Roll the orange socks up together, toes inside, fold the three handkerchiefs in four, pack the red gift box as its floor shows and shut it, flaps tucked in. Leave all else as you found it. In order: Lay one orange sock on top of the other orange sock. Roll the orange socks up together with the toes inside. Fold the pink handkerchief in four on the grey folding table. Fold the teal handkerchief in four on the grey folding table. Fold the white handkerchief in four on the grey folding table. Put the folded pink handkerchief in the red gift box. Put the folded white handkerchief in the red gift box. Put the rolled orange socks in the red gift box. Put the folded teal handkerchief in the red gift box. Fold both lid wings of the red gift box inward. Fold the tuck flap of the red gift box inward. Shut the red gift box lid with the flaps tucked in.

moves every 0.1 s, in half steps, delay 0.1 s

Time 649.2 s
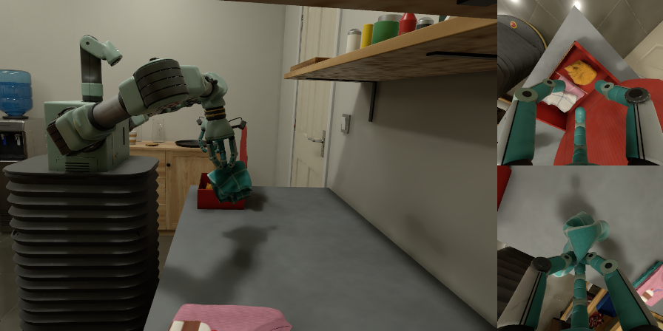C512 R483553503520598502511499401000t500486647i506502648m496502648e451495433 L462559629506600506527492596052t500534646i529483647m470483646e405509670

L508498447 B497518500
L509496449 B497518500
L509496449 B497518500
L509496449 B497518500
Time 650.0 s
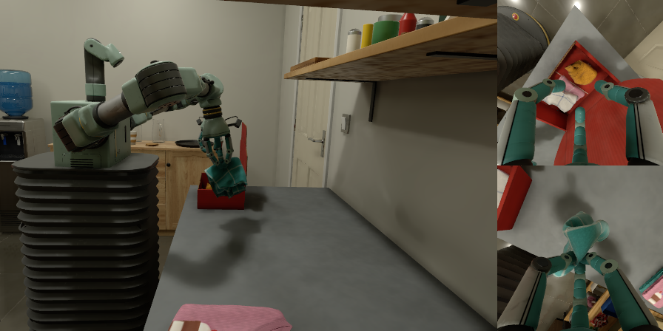C512 R479553518520598502511499401000t500486647i506502648m496502648e447495448 L462559629506600506527492596052t500534646i529483647m470483646e413506679

L509496449 B498517500
L510496451 B497517500
L508498452 B497517500
L507496453 B497517500
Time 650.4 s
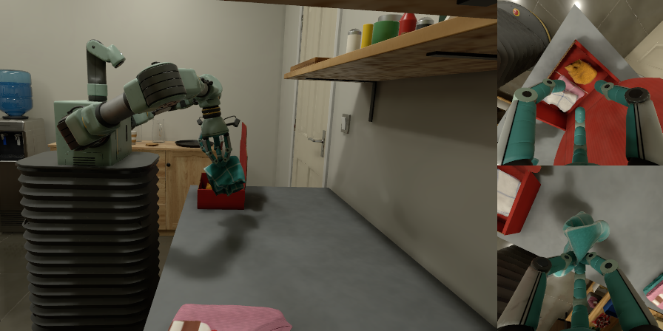C512 R478553524520598502511499401000t500486647i506502648m496502648e445495455 L463559629506600506527492596052t500534646i529483647m470483646e418505682

L507498455 B497517500
L510498456 B497516500
L507498455 B498516500
L509498454 B498516500
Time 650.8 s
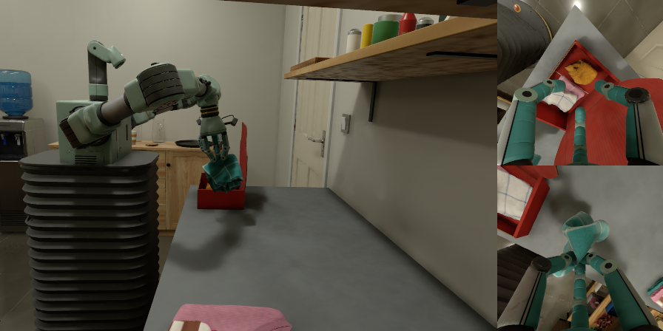C512 R476553531521598502511499401000t500486647i506502648m496502648e444494462 L462559629506600506527493596052t500534646i529483647m470483646e421504684

L508498456 B497515500
L509498458 B497515501
L506496457 B498515501
L507496459 B498515500
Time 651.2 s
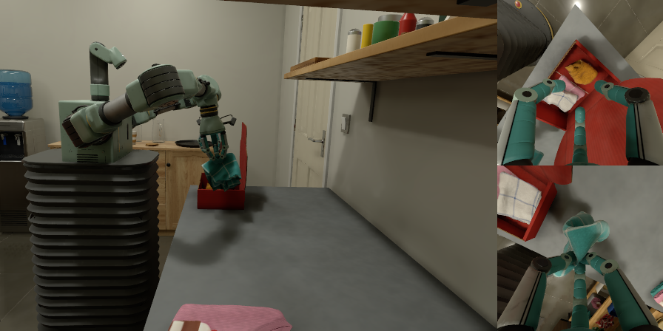C512 R474553538520598502511500401000t500486647i506502648m496502648e442495469 L462559629506600506527492596052t500534646i529483647m470483646e424504686

L508498461 B498514500
L508498461 B497514500
L506498462 B498513500
L506498462 B498513500
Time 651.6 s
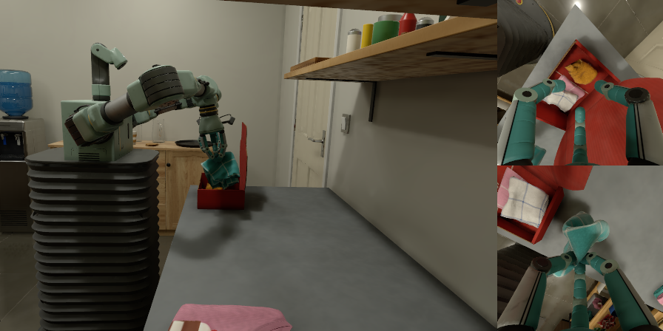C512 R473553544520598502511500401000t500486647i506502648m496502648e441494475 L462559628506600506527493596052t500534646i529483647m470483646e427503687

L506498462 B498513500
L507498463 B498513500
L504496467 B498512500
L505496469 B498512500
